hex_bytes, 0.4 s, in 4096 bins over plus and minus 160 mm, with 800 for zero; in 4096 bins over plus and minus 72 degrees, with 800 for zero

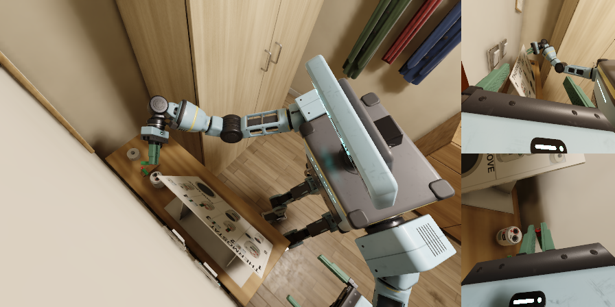R -241 747 375, -2 42 -91, -31 -87 -40, 13. L 217 584 -5, -69 7 72, 72 -4 69, 110. Base. Camera 921, 5 87 49, 100 -6 0

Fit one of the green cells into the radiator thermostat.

87F7B383C70D8A4B47FFF800800800800800800000800800800
